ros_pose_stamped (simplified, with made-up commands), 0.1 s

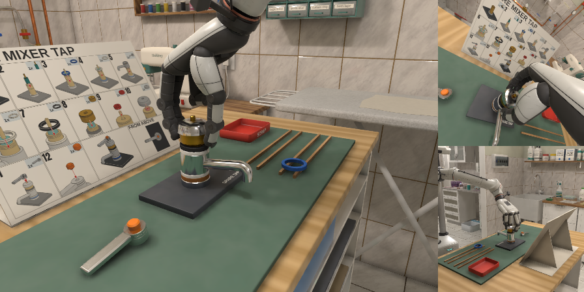R 601 357 122, -1 1 -100, 100 7 -1, 53, tips 21 29 177, 33 104 178, 9 104 178, -14 57 94, -30 55 84. Camera 182 697 296, 68 -65 -35, -69 -72 -2
pose: {position: {x: 0.6005, y: 0.3570, z: 0.1222}, orientation: {x: -0.682, y: -0.732, z: 0.000, w: 0.008}}
gripper: {position: 0.0535}
thumb: {thumb_x: 0.0212, thumb_y: 0.0288, thumb_z: 0.1767}
index: {index_x: 0.0334, index_y: 0.1036, index_z: 0.1781}
middle: {middle_x: 0.0091, middle_y: 0.1036, middle_z: 0.1778}
ring: {ring_x: -0.0142, ring_y: 0.0575, ring_z: 0.0938}
little: {little_x: -0.0301, little_y: 0.0554, little_z: 0.0844}

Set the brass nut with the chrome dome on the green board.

pose: {position: {x: 0.6015, y: 0.3577, z: 0.1233}, orientation: {x: -0.795, y: -0.607, z: 0.004, w: -0.001}}
gripper: {position: 0.0538}
thumb: {thumb_x: 0.0213, thumb_y: 0.0287, thumb_z: 0.1766}
index: {index_x: 0.0338, index_y: 0.1040, index_z: 0.1780}
ring: {ring_x: -0.0143, ring_y: 0.0575, ring_z: 0.0934}
little: {little_x: -0.0304, little_y: 0.0556, little_z: 0.0845}
